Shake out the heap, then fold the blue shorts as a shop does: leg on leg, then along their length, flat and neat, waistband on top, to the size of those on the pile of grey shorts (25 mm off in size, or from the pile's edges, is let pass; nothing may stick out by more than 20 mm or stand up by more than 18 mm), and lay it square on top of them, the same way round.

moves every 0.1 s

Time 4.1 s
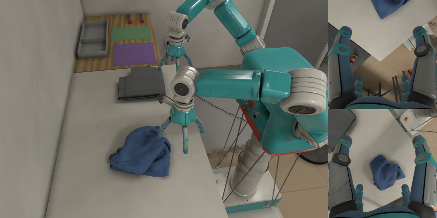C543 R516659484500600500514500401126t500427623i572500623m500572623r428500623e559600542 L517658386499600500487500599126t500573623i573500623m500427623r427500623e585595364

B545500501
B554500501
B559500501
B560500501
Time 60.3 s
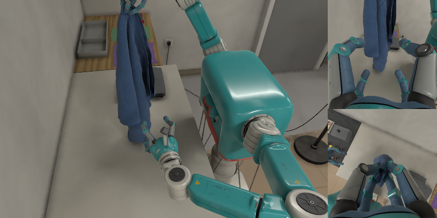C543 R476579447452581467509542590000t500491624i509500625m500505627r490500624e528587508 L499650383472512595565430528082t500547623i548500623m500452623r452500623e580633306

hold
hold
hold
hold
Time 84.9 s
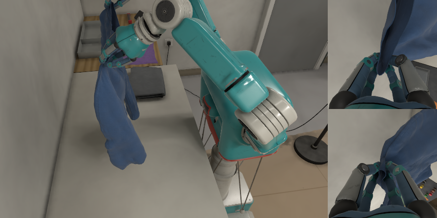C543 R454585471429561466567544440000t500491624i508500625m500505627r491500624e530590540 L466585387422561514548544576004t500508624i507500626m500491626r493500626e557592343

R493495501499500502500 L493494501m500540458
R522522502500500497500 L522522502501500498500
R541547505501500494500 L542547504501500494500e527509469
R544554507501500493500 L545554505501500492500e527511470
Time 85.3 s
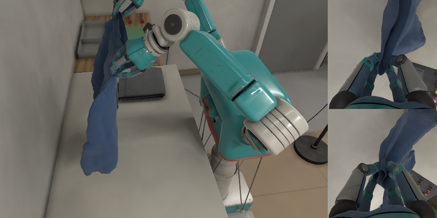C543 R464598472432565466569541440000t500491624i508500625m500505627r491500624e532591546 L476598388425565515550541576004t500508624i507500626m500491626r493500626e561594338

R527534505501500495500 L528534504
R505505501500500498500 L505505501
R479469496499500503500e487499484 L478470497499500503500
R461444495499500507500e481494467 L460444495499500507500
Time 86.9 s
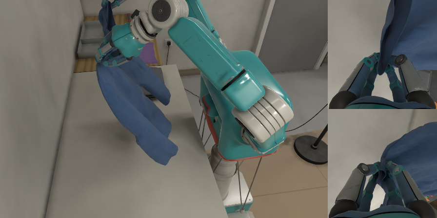C543 R453585471429561465567544440000t500491624i508500625m500505627r491500624e527591540 L465585387422561514548544576004t500508624i507500626m500491625r493500626e556592344

R512511502500500500500 L512511501500500500500
R531541504500500497500 L531541504500500497500
R526543504 L527543503
R503519501499500502500 L504519500500500502500
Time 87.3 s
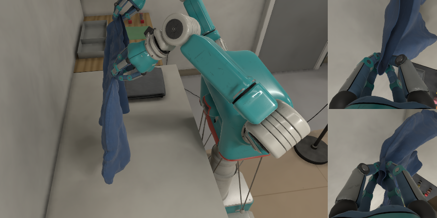C543 R462598472430562465568543440000t500491624i508500625m500505627r491500624e530593548 L474598388423562514549543576004t500508624i507500626m500491625r493500626e562595336

R486499498499500504500 L487499498500500504500
R484494498 L484494498
R491494499 L491494499
L498495500
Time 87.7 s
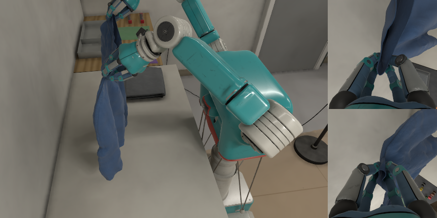C543 R456597471429560465567544440000t500491624i508500625m500505627r491500624e528594547 L468597387421560514548544576004t500508624i507500626m500491625r493500626e559596337

hold
L501498500
hold
hold
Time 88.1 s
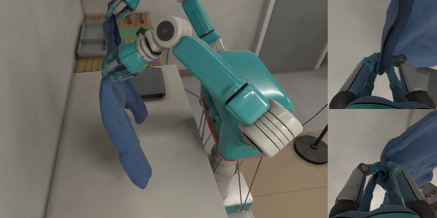C543 R456597471428560465567544440000t500491624i508500625m500505627r491500624e528594547 L468597387421560514548545576004t500508624i507500626m500491625r493500626e559596337

hold
hold
hold
hold
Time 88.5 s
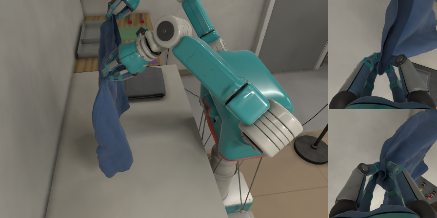C543 R456597471428560465567544440000t500491624i508500625m500505627r491500624e528594547 L468597387421560514548545576004t500508624i507500626m500491625r493500626e559596337

hold
hold
hold
hold
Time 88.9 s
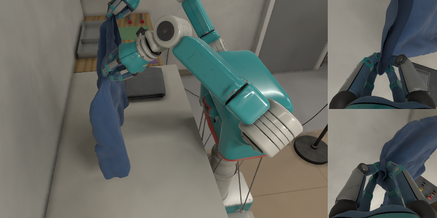C543 R456597471428560465567544440000t500491624i508500625m500505627r491500624e528594547 L468596387421560514548545576004t500508624i507500626m500491625r493500626e559596337

hold
hold
hold
hold
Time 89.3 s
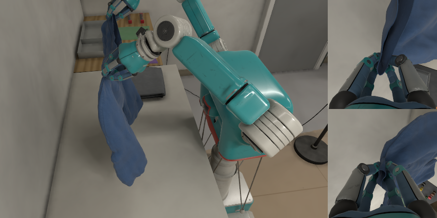C543 R456597471428560465567544440000t500491624i508500625m500505627r491500624e528594547 L468596387421560514548545576004t500508624i507500626m500491626r493500626e559596337

hold
hold
hold
hold
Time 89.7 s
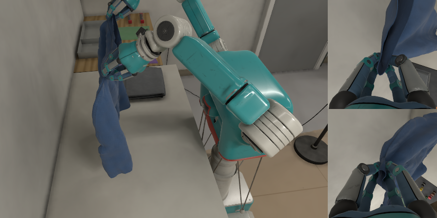C543 R456597471428560465567544440000t500491624i508500625m500505627r491500624e528594547 L468596387421560514548545576004t500508624i507500626m500491626r493500626e559596337

hold
hold
hold
hold
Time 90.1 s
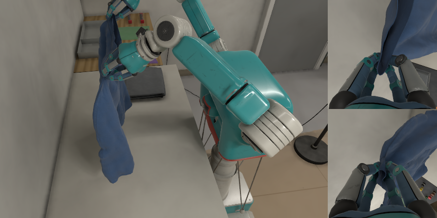C543 R456597471428560465567544440000t500491624i508500625m500505627r491500624e528594547 L468596387421560514548545576004t500508624i507500626m500491626r493500626e559596337

hold
hold
hold
hold
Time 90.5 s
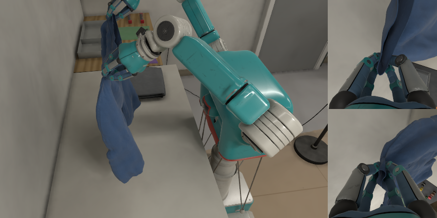C543 R456597471428560465567544440000t500491624i508500625m500505627r491500624e528594547 L468596387421560514548545576004t500508624i507500626m500491626r493500626e559596337

hold
hold
hold
hold
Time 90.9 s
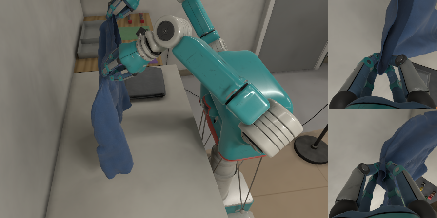C543 R456597471428560465567544440000t500491624i508500625m500505627r491500624e528594547 L468596387421560514548545576004t500508624i507500626m500491625r493500626e559596337

hold
hold
hold
hold
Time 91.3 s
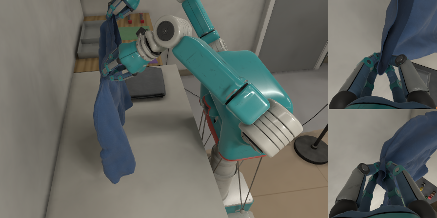C543 R456597471428560465567544440000t500491624i508500625m500505627r491500624e528594547 L468596387421560514548545576004t500508624i507500626m500491625r493500626e559596337

hold
hold
hold
hold
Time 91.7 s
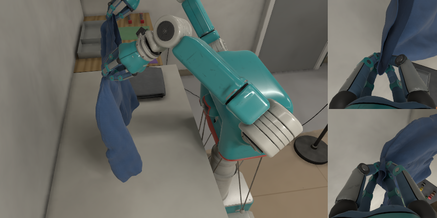C543 R456597471428560465567544440000t500491624i508500625m500505627r491500624e528594547 L468596387421560514548545576004t500508624i507500626m500491625r493500626e559596337

hold
hold
hold
hold
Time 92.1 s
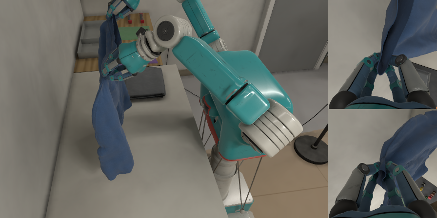C543 R456597471428560465567544440000t500491624i508500625m500505627r491500624e528594547 L468596387421560514548545576004t500508624i507500626m500491625r493500626e559596337

hold
hold
hold
hold
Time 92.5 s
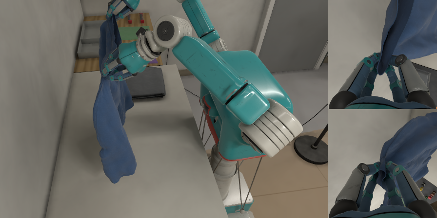C543 R456597471428560465567544440000t500491624i508500625m500505627r491500624e528594547 L468596387421560514548545576004t500508624i507500626m500491625r493500626e559596337

hold
hold
hold
hold
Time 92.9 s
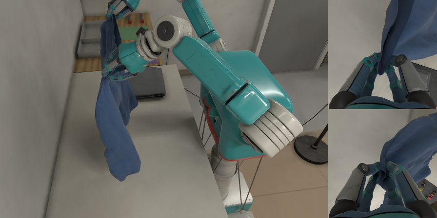C543 R456597471428560465567544440000t500491624i508500625m500505627r491500624e528594547 L468596387421560514548545576004t500508624i507500626m500491625r493500626e559596337

hold
hold
hold
hold
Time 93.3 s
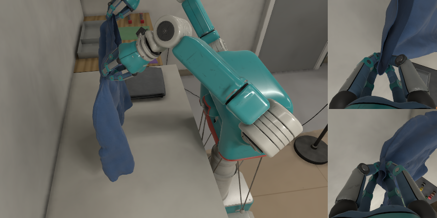C543 R456597471428560465567544440000t500491624i508500625m500505627r491500624e528594547 L468596387421560514548545576004t500508624i507500626m500491625r493500626e559596337

hold
hold
hold
hold
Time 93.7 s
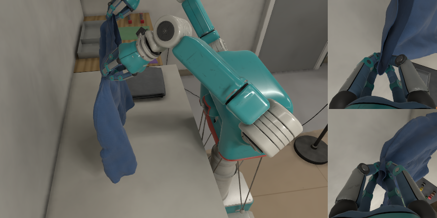C543 R456597471428560465567544440000t500491624i508500625m500505627r491500624e528594547 L468596387421560514548545576004t500508624i507500626m500491625r493500626e559596337

hold
hold
hold
hold
